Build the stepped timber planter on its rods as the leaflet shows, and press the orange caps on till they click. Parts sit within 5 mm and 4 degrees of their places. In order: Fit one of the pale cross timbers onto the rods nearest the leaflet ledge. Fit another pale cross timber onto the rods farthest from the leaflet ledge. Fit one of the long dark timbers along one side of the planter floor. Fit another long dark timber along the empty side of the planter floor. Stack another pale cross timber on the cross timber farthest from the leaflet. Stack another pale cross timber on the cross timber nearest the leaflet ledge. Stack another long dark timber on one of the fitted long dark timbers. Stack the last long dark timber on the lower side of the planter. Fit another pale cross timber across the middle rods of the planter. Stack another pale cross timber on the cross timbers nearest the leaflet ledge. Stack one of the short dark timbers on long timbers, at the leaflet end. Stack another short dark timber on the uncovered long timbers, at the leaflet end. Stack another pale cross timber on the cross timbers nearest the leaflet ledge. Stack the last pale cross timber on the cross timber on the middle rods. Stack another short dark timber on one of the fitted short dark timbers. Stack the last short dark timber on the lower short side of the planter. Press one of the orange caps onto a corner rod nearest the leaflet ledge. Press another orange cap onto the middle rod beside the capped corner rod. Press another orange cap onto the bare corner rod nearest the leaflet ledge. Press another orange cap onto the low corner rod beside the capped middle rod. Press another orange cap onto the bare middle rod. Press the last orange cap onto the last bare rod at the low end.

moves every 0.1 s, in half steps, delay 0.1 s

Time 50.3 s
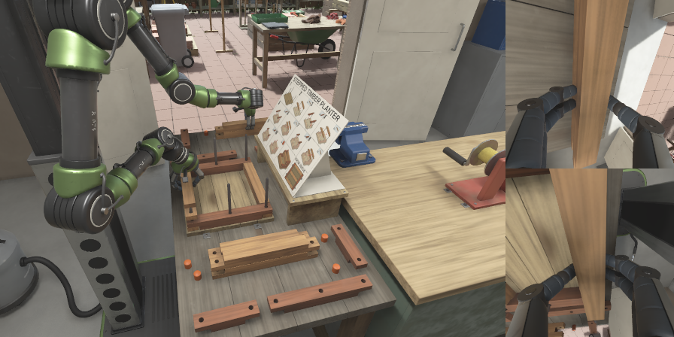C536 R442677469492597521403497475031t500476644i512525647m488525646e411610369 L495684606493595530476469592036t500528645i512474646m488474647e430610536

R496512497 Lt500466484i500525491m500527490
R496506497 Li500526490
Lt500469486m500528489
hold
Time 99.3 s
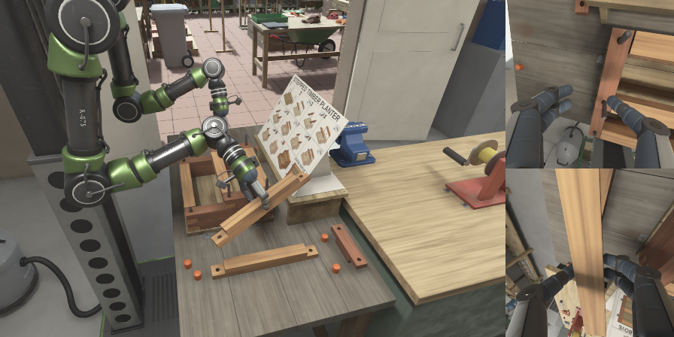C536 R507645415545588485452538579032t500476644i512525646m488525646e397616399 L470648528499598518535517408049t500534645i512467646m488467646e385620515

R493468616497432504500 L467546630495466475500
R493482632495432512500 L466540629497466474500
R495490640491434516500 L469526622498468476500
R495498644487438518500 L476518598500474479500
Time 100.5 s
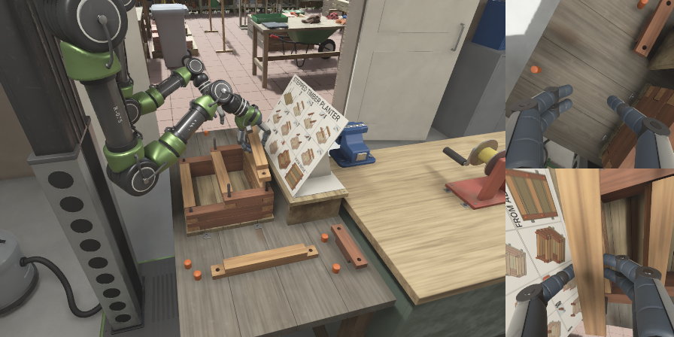C536 R504642486523597506405523481032t500476644i512525646m488525646e424620415 L461657566519597516566500425049t500534645i512467646m488467646e383619506

hold
hold
hold
hold
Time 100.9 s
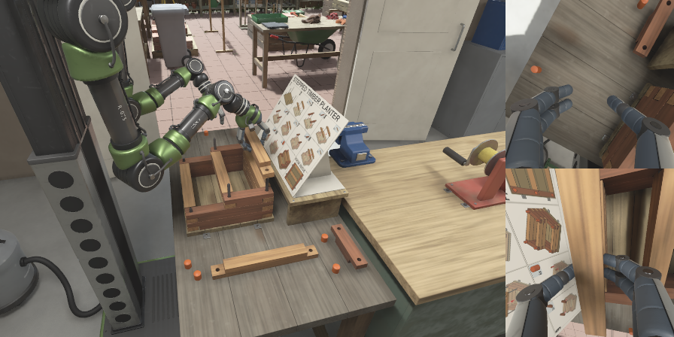C536 R503644489522598505405522476032t500476644i512525646m488525646e425620416 L461657565519597516566500425049t500534645i512467646m488467646e383619506

Rt500530487m500472488
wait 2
R498496497
hold
R498498497
hold
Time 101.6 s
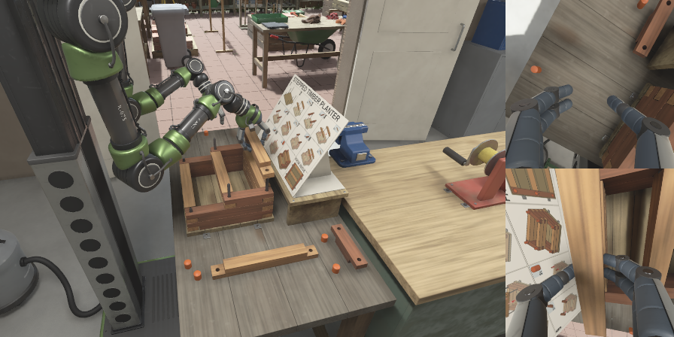C536 R504644488522598505405522476032t500476644i512525646m488525646e425620416 L461657565519597516566500425049t500534645i512467646m488467646e383619506

hold
R500498500499498507500
R503500501497498515500
R503508501497498515500
R500520500
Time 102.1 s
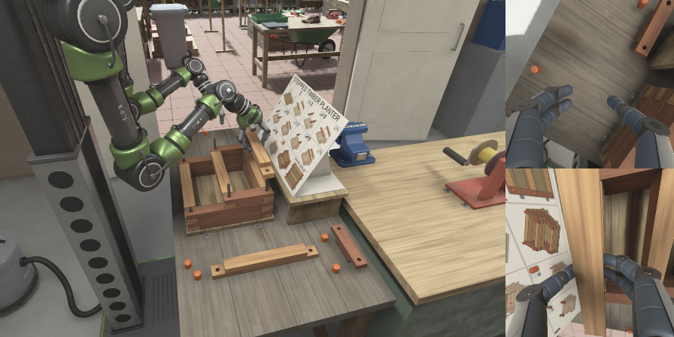C536 R504644488518598505405518476032t500476644i512525646m488525646e426619417 L461657565519597516566500425049t500534645i512467646m488467646e383619506

R499528498
R496530497
R496536497
R497544499
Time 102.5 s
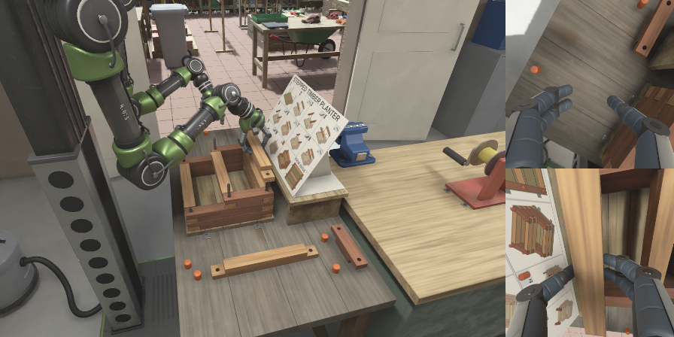C536 R504649488514599504404514475032t500476644i512525646m488525646e426619418 L461657565519597516566500425049t500534645i512467646m488467646e383619506

R500546500
R502542499
R503534498
R502526499
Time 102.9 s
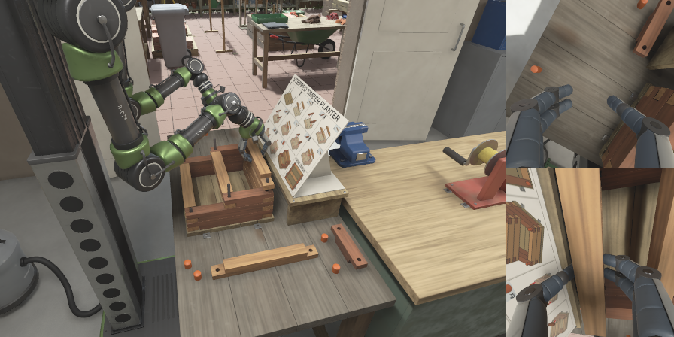C536 R504657489514599504404514475032t500476644i512525646m488525646e425620417 L461657565519597516566500425049t500534645i512467646m488467646e383619506

R502514499
Rt500529488i500471488m500471488
hold
hold
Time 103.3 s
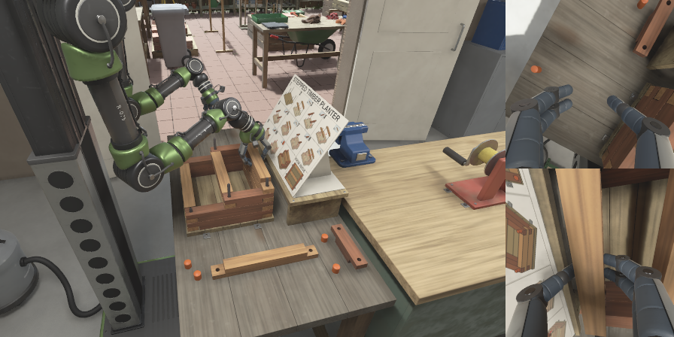C536 R504660489514599504404514475033t500476644i512526647m488526647e425620416 L461657565519597516566500425049t500534645i512467646m488467646e383619506

Rt500516495i500485495m500485495
Rt500501500i500499500m500499500
R502496499t500498500i500501500m500501500
R500490500t500497500i500502500m500502500
R499474498t500496500i500502500m500502500
R498452497t500492501i500507500m500507500
R498422485500506500500t500489501i500511500m500511500
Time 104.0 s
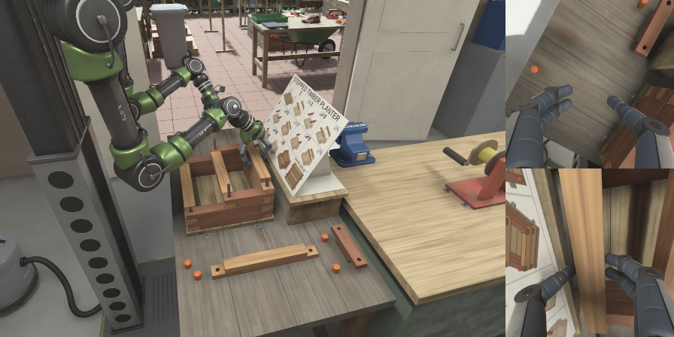C536 R505659489514599504404514475040t500473644i512529647m488529647e425620417 L461657565519597516566500425049t500534645i512467646m488467646e383619506

R500404468501516502500i500508500m500508500
R504416429502534503500
R508448395501552506500i500501500m500501500
R510486369502564508500t500498501
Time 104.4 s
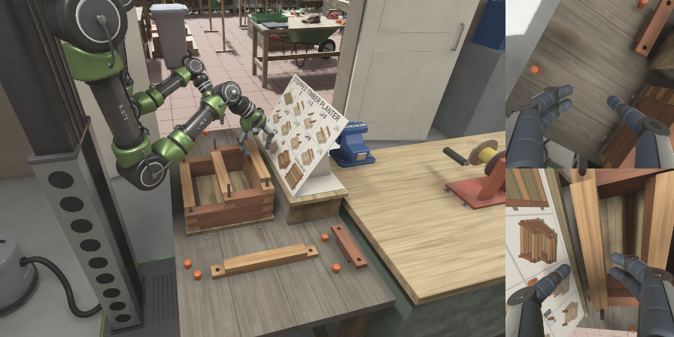C536 R505643481513599503402514488059t500462645i512538647m488538647e426620416 L461657566519597516566500425049t500534645i512467646m488467646e383619506

R509514360502570508500
R510534357503572505500t500499500
R509548360501572506500
R509558360501572506500
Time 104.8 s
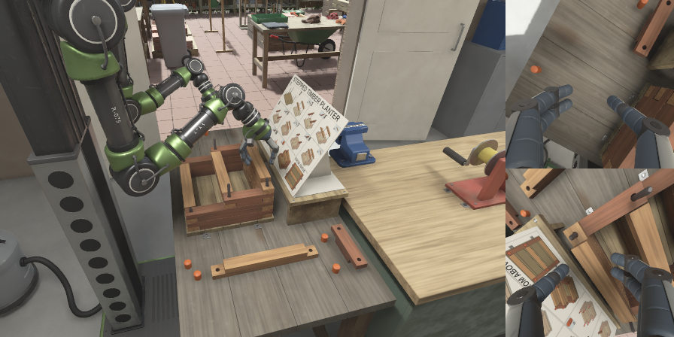C536 R508645457509600501405509530060t500461646i512538647m488538647e421620411 L461657565519597516566500425049t500534645i512467646m488467646e383619506

R509566363501572506500
R508574365500572504500
R509578367500570504500
R508584370500570504500
